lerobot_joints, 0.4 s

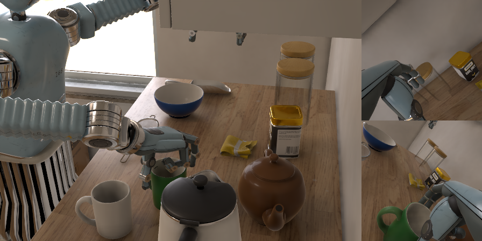R joints 94 96 -92 101 142 -44 -55, 528 -269 88, -1 0 -100, 54 84 0, 106, tips 16 28 127, 25 150 127, 7 150 127, -9 63 71, -21 60 63. L joints 83 72 -34 119 67 -95 59, 550 155 244, 1 1 -100, -100 0 -1, 108, tips 16 -23 126, 25 -155 127, 6 -155 127, -11 -156 122, -28 -156 103. Torso joints 337. Camera 787 -1080 681, -24 84 -48, 97 25 -3
{"right_j1.pos": 94.4, "right_j2.pos": 96.4, "right_j3.pos": -92.3, "right_j4.pos": 100.6, "right_j5.pos": 142.2, "right_j6.pos": -44.0, "right_j7.pos": -55.3, "right_grip.pos": 98, "right_thumb_x.pos": 16.1, "right_thumb_y.pos": 27.6, "right_thumb_z.pos": 126.8, "right_index_x.pos": 25.5, "right_index_y.pos": 150.1, "right_index_z.pos": 127.2, "right_middle_x.pos": 7.0, "right_middle_y.pos": 150.4, "right_middle_z.pos": 127.2, "right_ring_x.pos": -9.2, "right_ring_y.pos": 63.0, "right_ring_z.pos": 71.1, "right_little_x.pos": -20.9, "right_little_y.pos": 60.4, "right_little_z.pos": 62.6, "left_j1.pos": 82.7, "left_j2.pos": 71.6, "left_j3.pos": -34.3, "left_j4.pos": 118.5, "left_j5.pos": 67.2, "left_j6.pos": -94.9, "left_j7.pos": 59.3, "left_grip.pos": 100, "left_thumb_x.pos": 16.2, "left_thumb_y.pos": -22.9, "left_thumb_z.pos": 126.4, "left_index_x.pos": 24.9, "left_index_y.pos": -155.2, "left_index_z.pos": 127.3, "left_middle_x.pos": 6.5, "left_middle_y.pos": -155.1, "left_middle_z.pos": 127.3, "left_ring_x.pos": -11.3, "left_ring_y.pos": -155.9, "left_ring_z.pos": 122.4, "left_little_x.pos": -27.9, "left_little_y.pos": -155.7, "left_little_z.pos": 103.1, "t1.pos": 337.0}

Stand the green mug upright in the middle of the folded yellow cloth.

{"right_j1.pos": 93.9, "right_j2.pos": 96.5, "right_j3.pos": -92.2, "right_j4.pos": 100.9, "right_j5.pos": 142.1, "right_j6.pos": -43.5, "right_j7.pos": -55.5, "right_grip.pos": 99, "right_thumb_x.pos": 16.2, "right_thumb_y.pos": 26.8, "right_thumb_z.pos": 126.7, "right_index_x.pos": 25.4, "right_index_y.pos": 150.5, "right_index_z.pos": 127.1, "right_middle_x.pos": 7.0, "right_middle_y.pos": 150.8, "right_middle_z.pos": 127.1, "right_ring_x.pos": -9.3, "right_ring_y.pos": 63.0, "right_ring_z.pos": 71.3, "right_little_x.pos": -20.3, "right_little_y.pos": 60.5, "right_little_z.pos": 62.7, "left_j1.pos": 82.7, "left_j2.pos": 71.7, "left_j3.pos": -34.2, "left_j4.pos": 118.5, "left_j5.pos": 67.2, "left_j6.pos": -94.9, "left_j7.pos": 59.3, "left_grip.pos": 100, "left_thumb_x.pos": 16.2, "left_thumb_y.pos": -22.9, "left_thumb_z.pos": 126.4, "left_index_x.pos": 24.9, "left_index_y.pos": -155.2, "left_index_z.pos": 127.3, "left_middle_x.pos": 6.5, "left_middle_y.pos": -155.1, "left_middle_z.pos": 127.3, "left_ring_x.pos": -11.3, "left_ring_y.pos": -155.9, "left_ring_z.pos": 122.4, "left_little_x.pos": -27.9, "left_little_y.pos": -155.7, "left_little_z.pos": 103.1, "t1.pos": 336.7}
